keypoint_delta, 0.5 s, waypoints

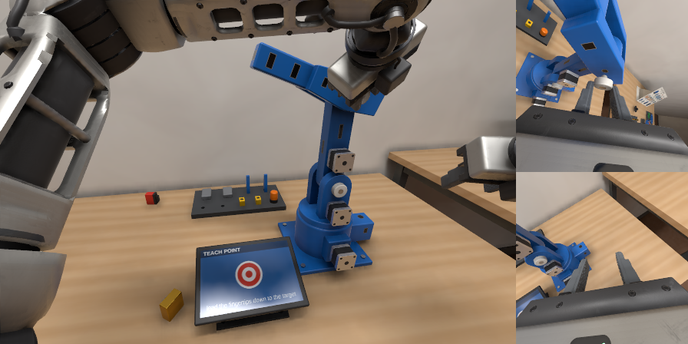R 340 171 325, 20 66 72, 97 -2 -25, 49. L 182 46 411, 33 55 77, 75 -64 14, 30. Base. Head 35 25. Camera 443, 0 42 91, 100 0 0

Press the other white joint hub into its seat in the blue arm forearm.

R500500500 L498501508493506499508494502 B500500500
